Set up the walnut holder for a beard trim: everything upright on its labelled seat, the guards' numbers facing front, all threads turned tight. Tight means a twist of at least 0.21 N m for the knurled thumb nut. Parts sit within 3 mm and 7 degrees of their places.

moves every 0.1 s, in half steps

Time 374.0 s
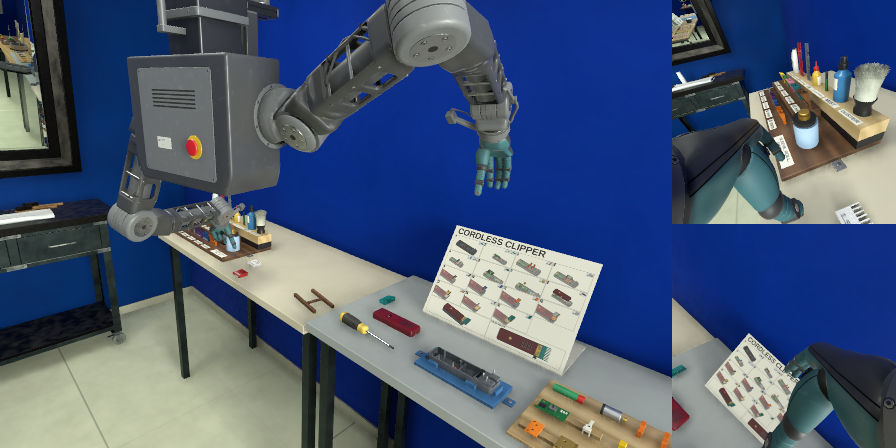C517 R590547492499600501558500581096t515488623i521606624m504606625r487607622e529472400 L396642639526593525569500428037t515489625i515417626m506457574r490460566e359587528

L530502477480500521500
L533504472477500524500
L534508470475500526500e523506536
L536510467473500527500e520504543
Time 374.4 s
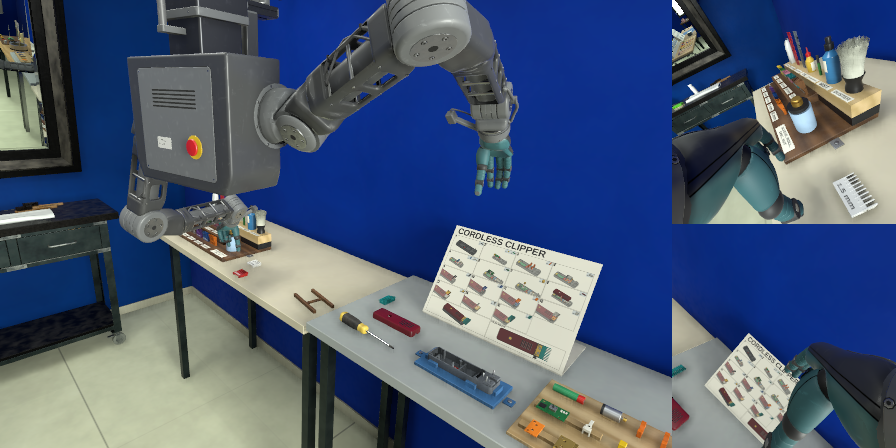C517 R590547492499600500558500581096t515488623i521606624m504606625r487607622e529472400 L402643633510599510570500428037t515489625i515417626m506457574r490460566e365588533

L532510470473502527500e523502546
L536512467473500527500e534504540
L534516470473500527500
L536518469473500527500
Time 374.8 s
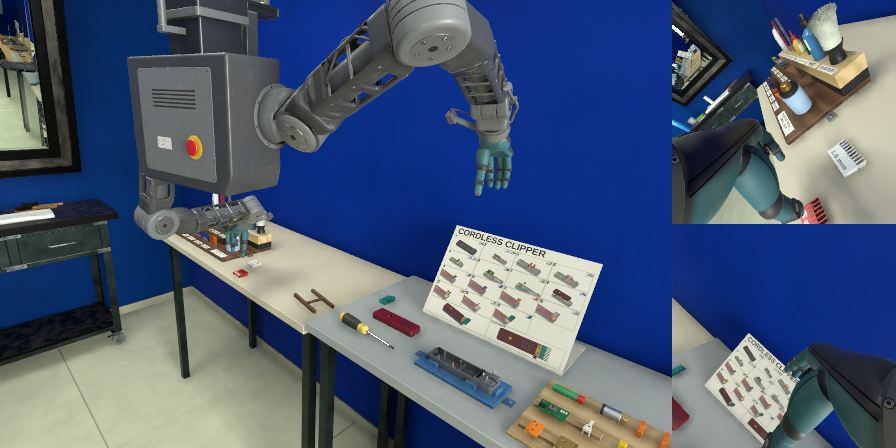C517 R590547492499600500558500581096t515488623i521606624m504606625r487607622e529472400 L408646626491599492569500428037t515489625i515417626m506457574r490460566e371589541

L534520470475500524500
L531524473478500521500
L524530478482500519500
L513528487489500513500
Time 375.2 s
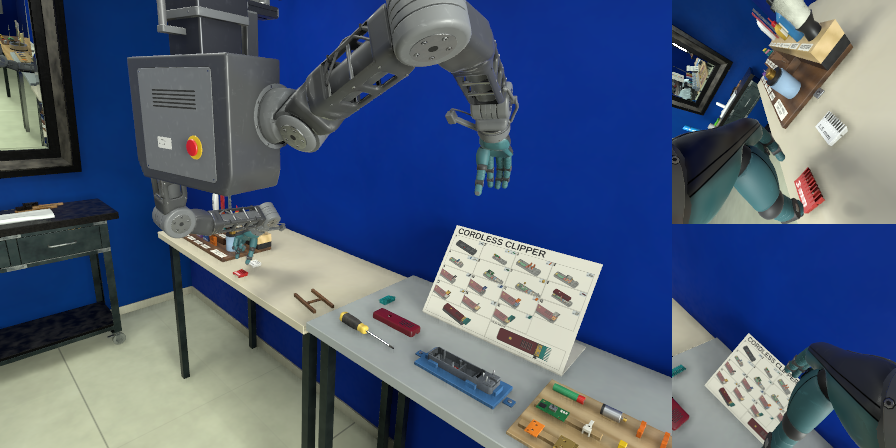C517 R590547492499600500558500581096t515488623i521606624m504606625r487607622e529472400 L414651620475594476569500428037t515489625i515417626m506457574r490460566e382590546

L506522492
L502512498
L500504500
hold
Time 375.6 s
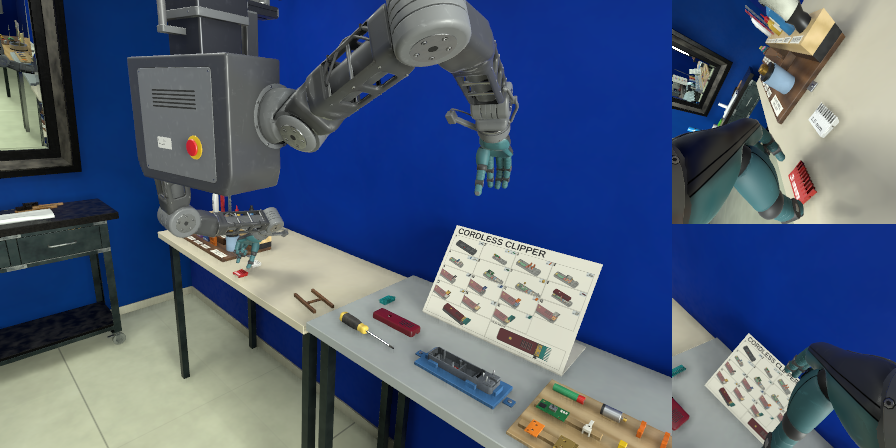C517 R590547492499600500558500581096t515488623i521606624m504606625r487607622e529472400 L415654619473593474569500428037t515489625i515417626m506457574r490460566e384589547

hold
hold
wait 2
L498500502
hold
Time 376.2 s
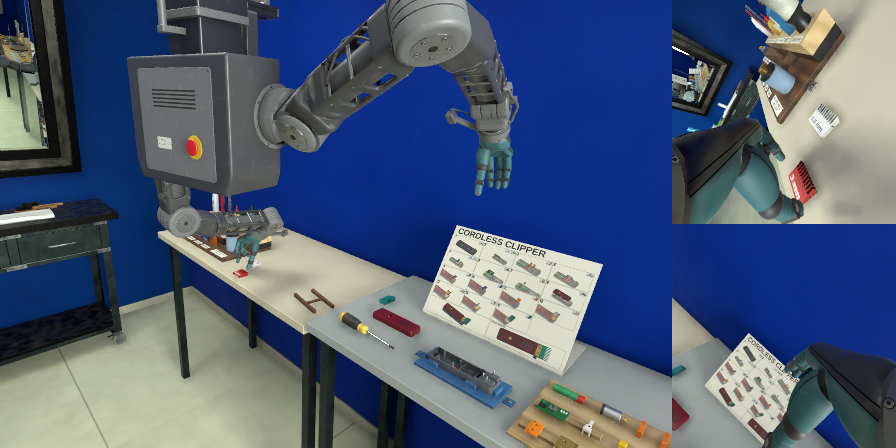C517 R590547492499600501558500581096t515488623i521606624m504606625r487607622e529472400 L414654619473593474569500428037t515489625i515417626m506457574r490460566e384589547

hold
hold
L500508500498502500500
L498520502498504500500
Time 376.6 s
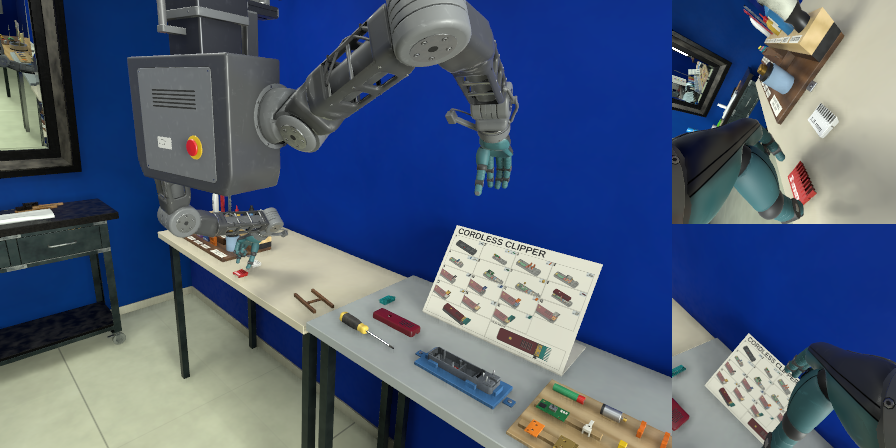C517 R590547492499600501558500581096t515488623i521606624m504606625r487607622e529472400 L414655619473593474569500427037t515489625i515417626m506457574r490460566e384589547

L498530502500506500500
L498536500
L498534498
L500524500
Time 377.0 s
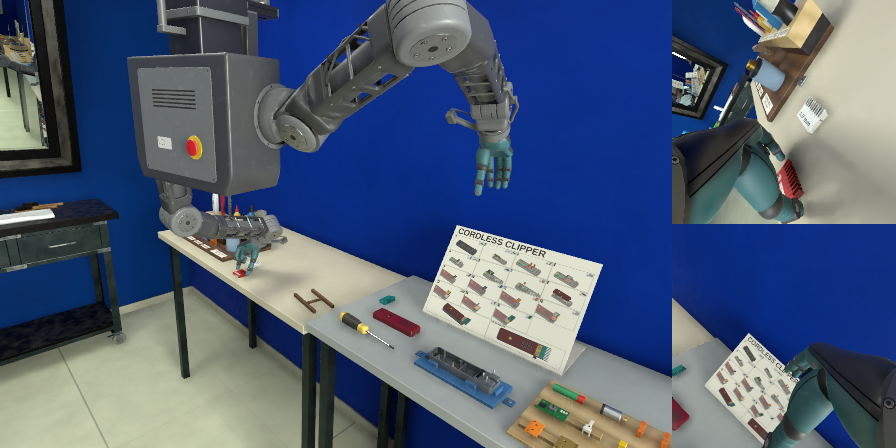C517 R590547492499600501558500581096t515488623i521606624m504606625r487607622e529472400 L414662619472593475567500426037t515489625i515417626m506457574r490460566e385589548

L500512500
hold
hold
Lt500495500i500506500
Lt500499500i500501500
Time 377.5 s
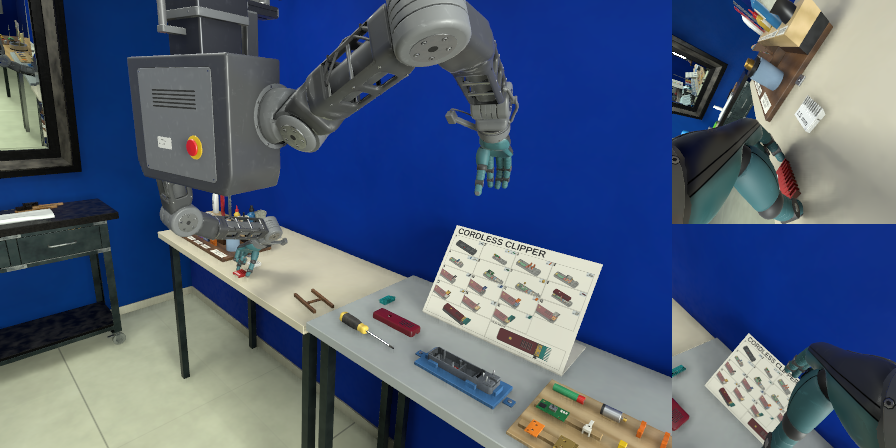C517 R590547492499600501558500581096t515488623i521606624m504606625r487607622e529472400 L414663619472593475567500426035t515488625i515419626m506457574r490460566e385589548

Lt500494500i500506500m500500499r500500499
Lt501490499i501510499m500500497r500500497
Lt501489499
Lt501490499i501510499m500500497r500500497
L500500500t501490499i501510499m500500497r500500497
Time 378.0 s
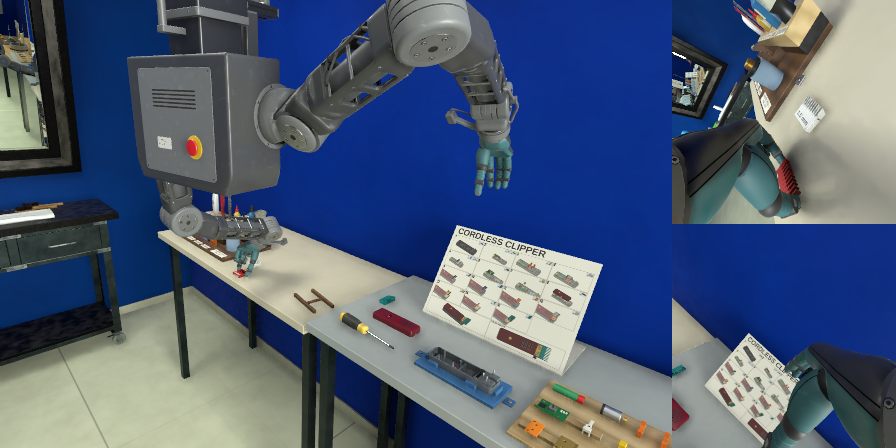C517 R590547492499600501558500581096t515488623i521606624m504606625r487607622e529472400 L414663619472593475567500426027t515483624i515424625m506457570r490460563e385589548

Lm500500497r500500497
Lt501489498i501511498m500500497r500500497
L500492500
L500482502m500500497r500499497
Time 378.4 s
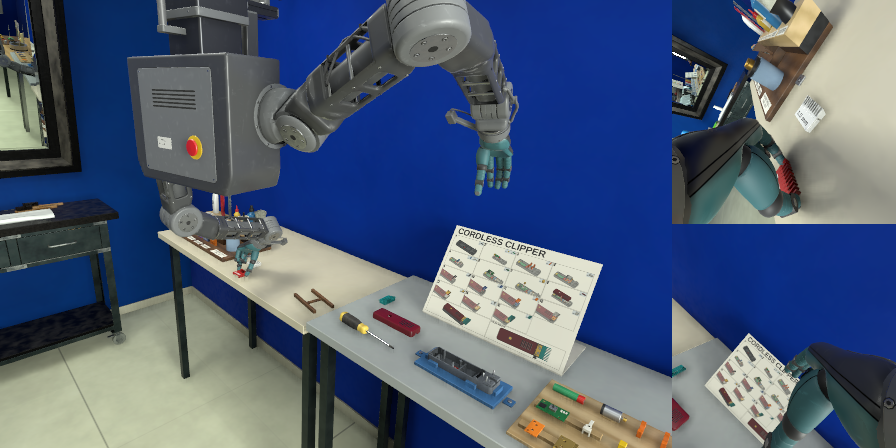C517 R590547492499600501558500581096t515488623i521606624m504606625r487607622e529473400 L414662619472593475567500426027t515482624i515424625m506457567r490460559e385589548

L494466510503500495500
L484454518508500490500e455498500
L470450529514498482500i501510499m500499498r500499499e438496496
L462452541519498475500
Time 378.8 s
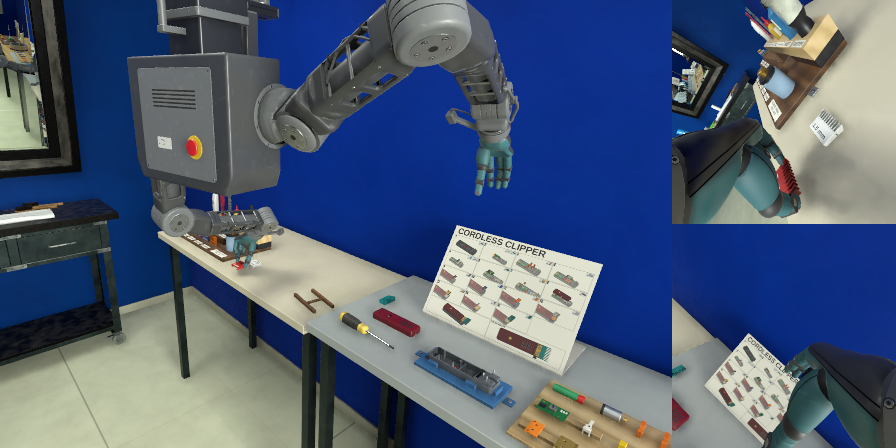C517 R590547492499600501558500581096t515488623i521606624m504606625r487607622e529473400 L411654623479596480567499426027t515483624i515424625m506456564r490459556e377589547

L459454546522496470500
L456454549524496470500t501490499m500499499r499499500
L454454551524496470500
L454454551526498469500
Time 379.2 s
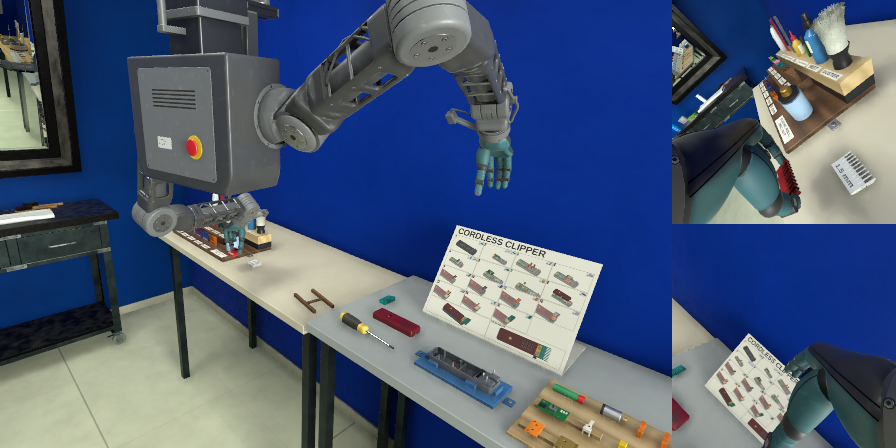C517 R590547492499600501558500581096t515488623i521606624m504606625r487607622e529473400 L403644634500600496569497427028t515482624i515424626m506455562r489457556e366588543

L456454551526496469500
L454456549524496470500e455488484
L456458549524496470500e458486487
L459462544522498472500
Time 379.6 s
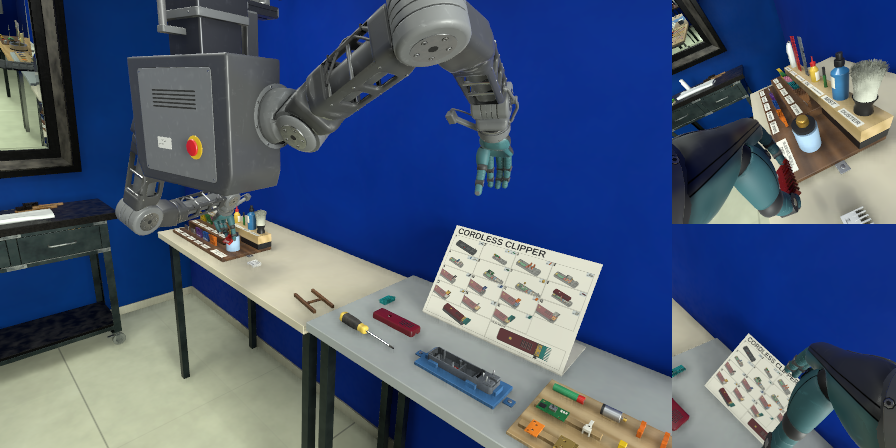C517 R590547492499600501558500581096t515488623i521606624m504606625r487607622e529472400 L394635645522597513569494428028t515482624i515424626m506455562r489457556e356585540

L471472533518498480500
L481480523511498487500
L490490510506498492500
hold
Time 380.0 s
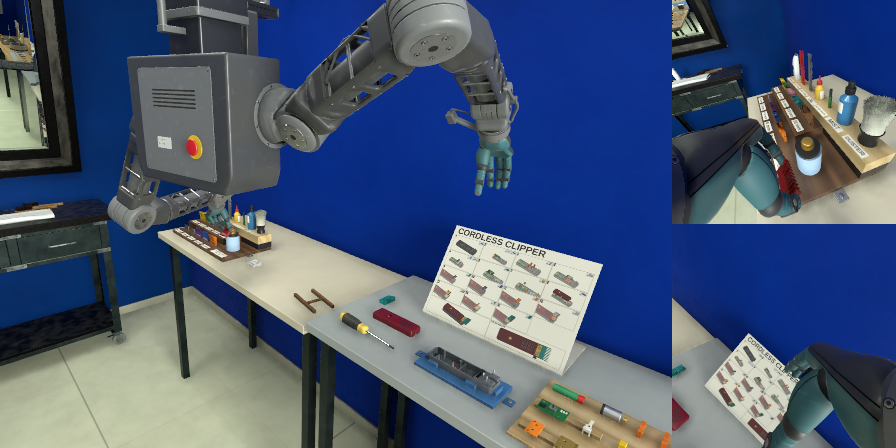C517 R590547492499600501558500581096t515488623i521606624m504606625r487607622e529472400 L390630651532592522569493428028t515482624i515424626m506455562r489457556e353584538

hold
hold
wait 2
L500502500
hold
